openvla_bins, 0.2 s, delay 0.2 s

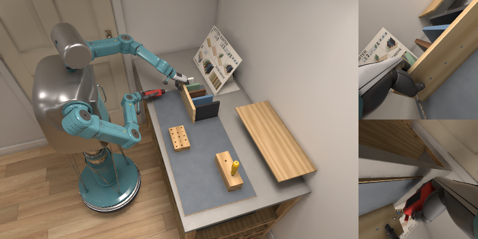R -151 -167 1619, 94 -21 26, -32 -31 90, 35, tips 5 21 123, 23 69 125, 5 73 126. L 19 -195 1615, 5 62 79, -98 17 -7, 9, tips 17 -41 121, 21 -66 128, 3 -64 127. Base. Camera 1219, 0 -63 -78

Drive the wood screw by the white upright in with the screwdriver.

129 127 128 128 130 128 55 128 128 128 128 128 128 128 128 128 125 132 132 128 120 125 0 127 129 128 128 131 126 128 131 126 128 128 128
